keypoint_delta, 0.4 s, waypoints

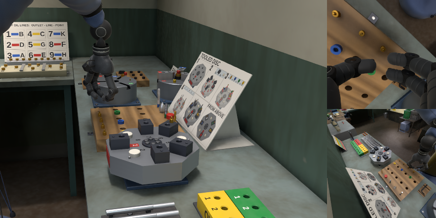R -225 437 1349, -3 100 9, -76 -8 64, 17, tips 0 -20 159, 15 19 160, -15 19 160. Camera 1356, 1 33 94, 100 -3 0

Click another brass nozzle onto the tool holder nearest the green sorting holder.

R493507512507499498491502464t500500500i500500500m500501500
